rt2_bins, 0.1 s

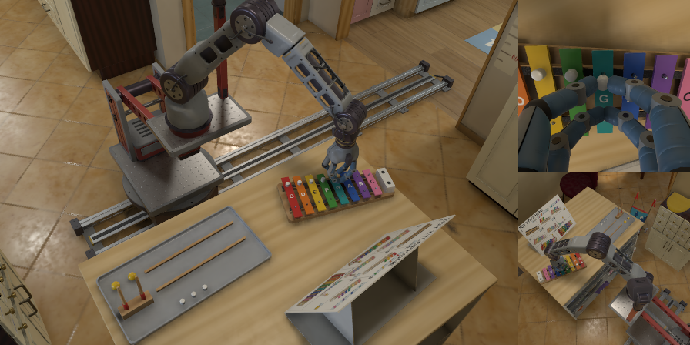R 851 251 82, 0 1 -100, 35 94 1, 7, tips 19 -12 146, 18 11 145, -18 5 145, -18 -5 145. Base. Camera 1509 -539 1204, -54 39 -75, 56 83 2

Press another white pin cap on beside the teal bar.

0 128 128 128 128 128 128 255 128 128 128 128 128 128 128 128 128 128 128 128 128 128 128
